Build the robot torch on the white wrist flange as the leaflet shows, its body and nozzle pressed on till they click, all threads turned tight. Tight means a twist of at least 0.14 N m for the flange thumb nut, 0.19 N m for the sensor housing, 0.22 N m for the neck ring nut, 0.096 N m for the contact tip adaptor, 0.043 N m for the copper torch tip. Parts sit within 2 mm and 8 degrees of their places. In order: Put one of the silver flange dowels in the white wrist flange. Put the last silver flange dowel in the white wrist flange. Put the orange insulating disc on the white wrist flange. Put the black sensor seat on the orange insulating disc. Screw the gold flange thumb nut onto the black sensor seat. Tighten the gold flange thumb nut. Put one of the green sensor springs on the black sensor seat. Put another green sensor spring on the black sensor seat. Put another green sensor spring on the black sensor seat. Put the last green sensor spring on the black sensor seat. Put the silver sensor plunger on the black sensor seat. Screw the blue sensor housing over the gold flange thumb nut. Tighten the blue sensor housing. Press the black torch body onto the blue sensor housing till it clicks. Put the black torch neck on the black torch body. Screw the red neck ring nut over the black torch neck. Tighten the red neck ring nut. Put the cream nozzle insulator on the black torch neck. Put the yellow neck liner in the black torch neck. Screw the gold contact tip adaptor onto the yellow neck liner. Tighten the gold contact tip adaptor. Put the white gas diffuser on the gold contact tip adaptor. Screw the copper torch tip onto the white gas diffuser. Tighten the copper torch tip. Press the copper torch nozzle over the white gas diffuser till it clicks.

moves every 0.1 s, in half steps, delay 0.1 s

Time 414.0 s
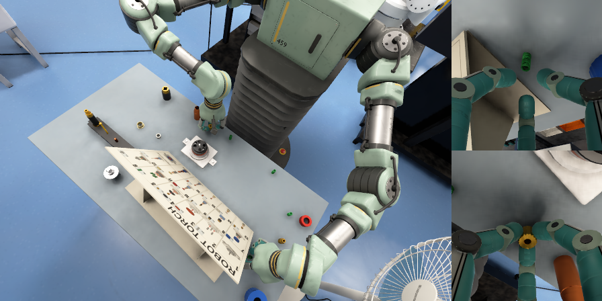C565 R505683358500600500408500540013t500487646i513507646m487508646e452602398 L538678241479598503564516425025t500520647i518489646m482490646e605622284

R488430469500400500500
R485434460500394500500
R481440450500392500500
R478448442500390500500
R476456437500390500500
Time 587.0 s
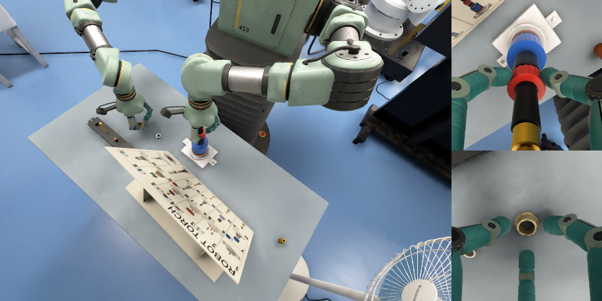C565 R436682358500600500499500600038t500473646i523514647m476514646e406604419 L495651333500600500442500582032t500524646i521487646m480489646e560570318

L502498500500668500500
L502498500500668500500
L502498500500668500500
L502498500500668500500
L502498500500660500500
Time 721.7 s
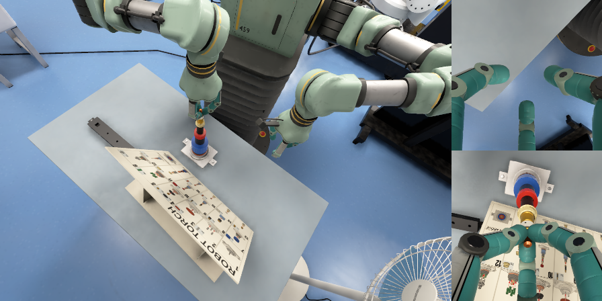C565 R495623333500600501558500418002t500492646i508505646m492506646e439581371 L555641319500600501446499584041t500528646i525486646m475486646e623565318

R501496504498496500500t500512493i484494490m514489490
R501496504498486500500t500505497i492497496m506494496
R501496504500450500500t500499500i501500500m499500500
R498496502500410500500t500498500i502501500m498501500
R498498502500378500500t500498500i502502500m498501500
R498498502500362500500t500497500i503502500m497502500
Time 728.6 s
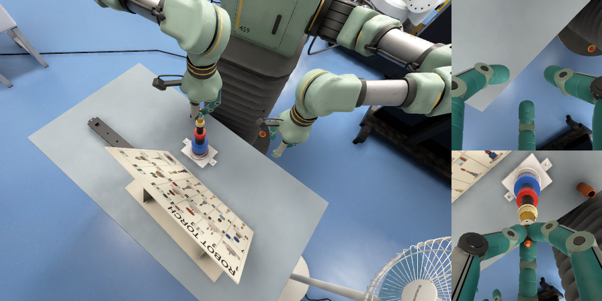C565 R495624332500600500531500595002t500492646i509504646m493506646e439567374 L555641319500600501446499584041t500528646i525486646m475486646e623565318

R499496504500512500500
R499496504500522500500i477493485m517483485
R499496504500532500500
R500498502500534500500
R500498502500536500500
R500496502498536500500
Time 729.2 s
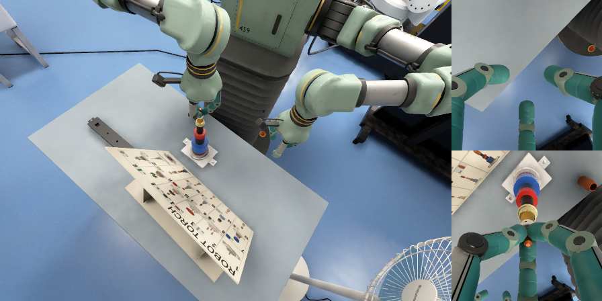C565 R495624332500600501543499590002t500492646i509504646m493506646e439568374 L555641319500600501446499584041t500528646i525486646m475486646e623565318

R499496504498530500500
R498498502500498500500t501516490i476494485m516482485
hold
R500498502
Rt501516491i475495485
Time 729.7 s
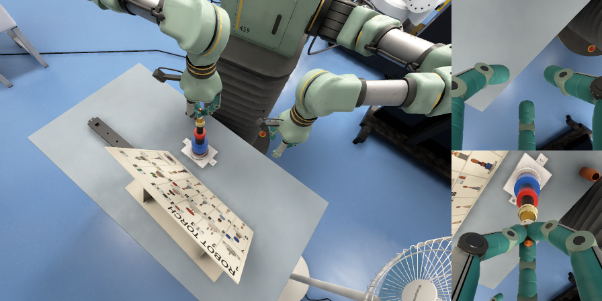C565 R495624332500600500553500585002t500492646i510503646m493505646e439569374 L555641319500600501446499584041t500528646i525486646m475486646e623565318

hold
Rt501514492i478495487m515485488
Rt500506497i491498496m506493496
Rt500499500i501500500m499500500
Rt500498500i502501500m498501500
Rt500497500i502502500m497501500
Rt500497500i503502500m497501500
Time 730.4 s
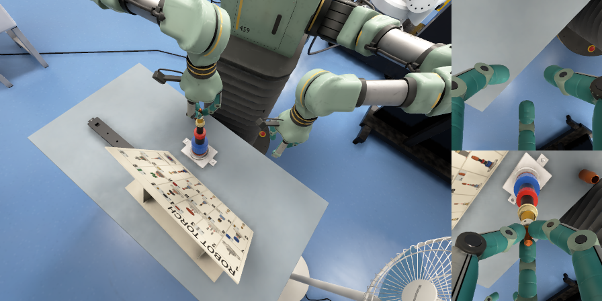C565 R495624332500600501551500586007t500490647i512504646m491506647e439568374 L555641319500600501446499584041t500528646i525486646m475486646e623565318

Rt500497500i503502500m497501500
hold
Rt500497500i500501500m498501500
Ri499501500m498501500
Ri499502500 L499498504
R499496504 L482504516
R499494504 L460512533
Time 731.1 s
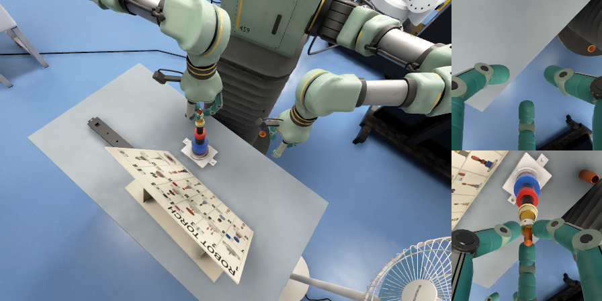C565 R495624332500600501551499586015t500484647i514507646m487508647e439568374 L555641319500600501446499584041t500528646i525486646m475486646e623565318

R499478504 L435520555500502500500
R496458502 L413528572
R477450497500504500500 L400532582
R451456492500510500500 L393536589500502500500
R418484487500518500500 L391538591
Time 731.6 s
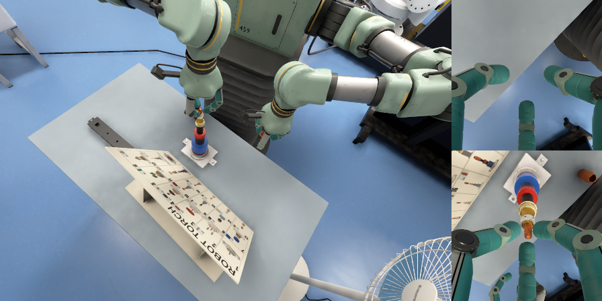C565 R495619332500600501551500586016t500484647i514508646m486508647e440565375 L543645329501600501446500584041t500528646i525486646m475486646e609567314

R393518486500524500500 L389538591
R379548487500528500500 L389540591500502502500
R376566492500528500500 L389538591
R379576498500528500500 L391540591500504502500
R381582503498528500500 L393540591
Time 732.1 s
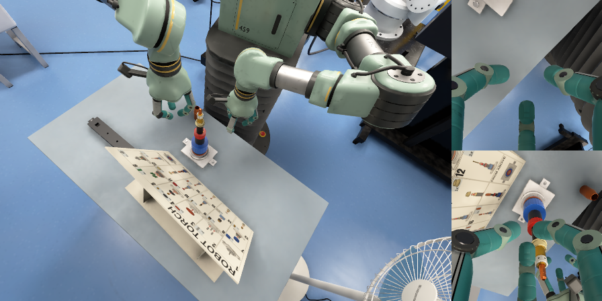C565 R476622329500600501563499578016t500484647i514508646m486508647e430568382 L522653345501600501447500585041t500528646i525486646m475486646e579572312

R384586511498530500500 L394540588
R389590516498530502500 L398542588
R394592524500530502500 L406540581500502502500
R401594529500528502500 L415538574
R414590533500526500500 L431536559
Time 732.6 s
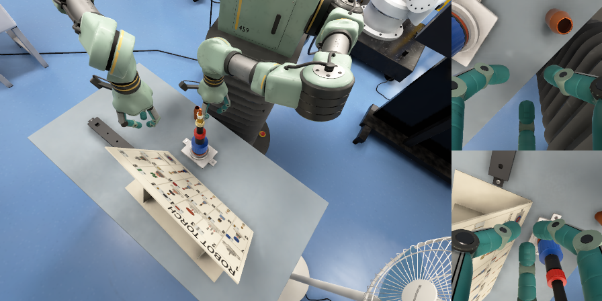C565 R453639331501600500577499564016t500484647i514508646m486508647e419579392 L502662362501600501449500586041t500528646i525486646m475486646e552580319

R428584536500524500500 L446534547
R446572533500520500500 L466524531500502500500
R461562527500516502500
R476542519 L495504507
R489524511500506502500
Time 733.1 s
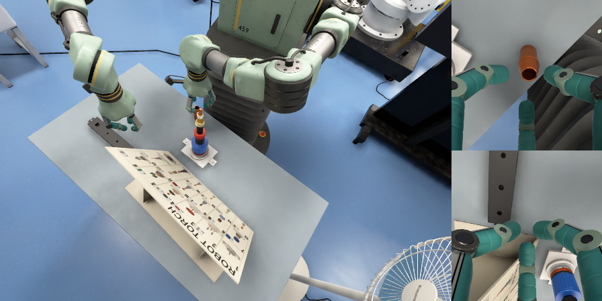C565 R439656337501600501586499551016t500484647i514508646m486508647e412590401 L491668371501600501450500586041t500528646i525486646m475486646e540585326

hold
L502498502
hold
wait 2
R502496502
R504496501 L504498501
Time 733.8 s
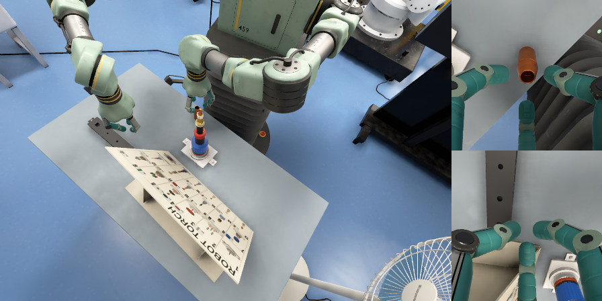C565 R437659338500600501587499549016t500484647i514508646m486508647e411591403 L491668371501600501450500587041t500528646i525486646m475486646e539586326

R506496499
hold
L504498499
hold
R502496502
hold
L502498502
L502512502
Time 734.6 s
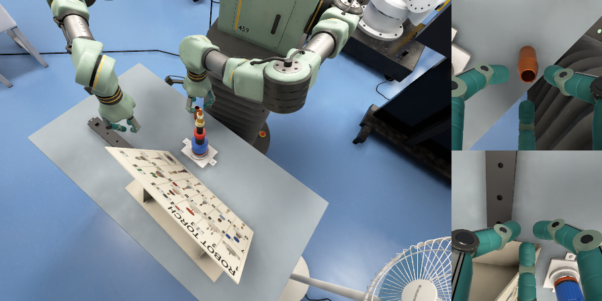C565 R438659338500600501587499549016t500484647i514508646m486508647e412591403 L491668371501600501450500587041t500528646i525486646m475486646e540586326

L501530504
L501550504
L501560504498500502500
L502558502
L504550501
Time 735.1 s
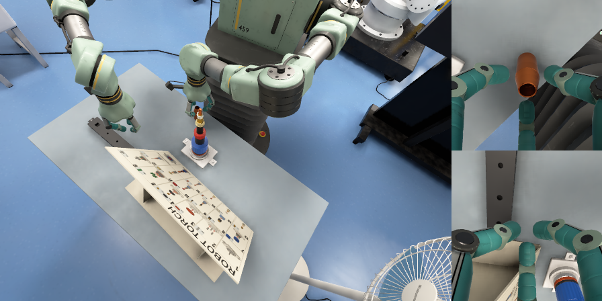C565 R438659338500600501587499549016t500484647i514508646m486508647e412591403 L491676371501600501450500586041t500528646i525486646m475486646e538590327

L504534501
hold
hold
Lt500499500i498501500m501501500
Lt500496500i496502500m503502500
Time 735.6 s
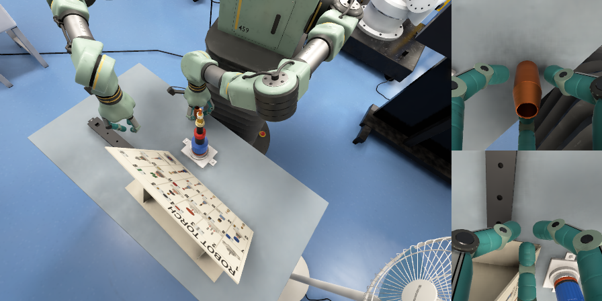C565 R438659338500600501587499549016t500484647i514508646m486508647e412591403 L491681371500600500450500586041t500528646i525486646m475486646e538595327

hold
Lt500496500i496502500m503502500
Lt500496500i496502500m503502500
Lt500496500i496502500m503502500
Lt500496500i496502500m503502500
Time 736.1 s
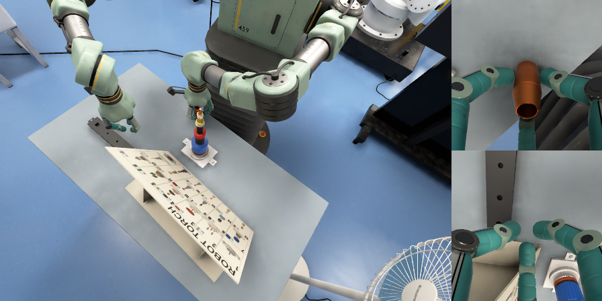C565 R438659338500600501587499549016t500484647i514508646m486508647e412591403 L491681371500600500450500586030t500522646i519489646m479488646e538595327

Lt500496500i496502500m503502500
Lt500501500i501500500m503502500
Li501500500m504502500
Lt500493497i491506495m508504496
Lt500484494i481511490m517509491
Lt500484494i481511490
Lt500484492i479512488m518511489
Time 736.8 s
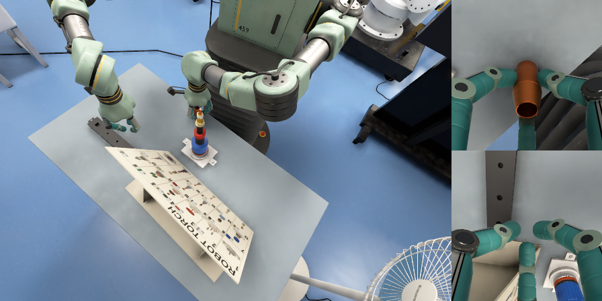C565 R438659338500600501587499549016t500484647i514508646m486508647e412591403 L491681371500600500450500586023t500520646i517490646m484491646e538595327

hold
hold
L502476502t500485493
L502452500
L502418498
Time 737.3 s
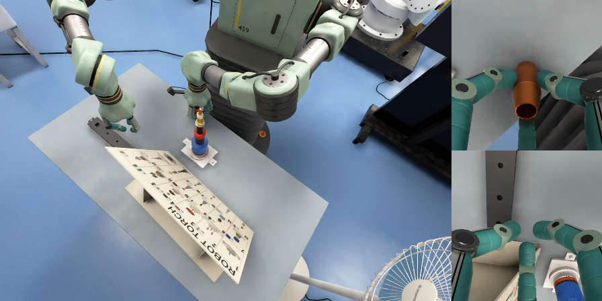C565 R438659338500600501587499549016t500484647i514508646m486508647e412591403 L491681371500600500450500586022t500519646i516490646m484491646e538595327

L503392494
L504372487t500482491i477514486m522511487
L506362481t500480489i475515483m524513484
L506358471t500478488i472517481m526514482
L508358465
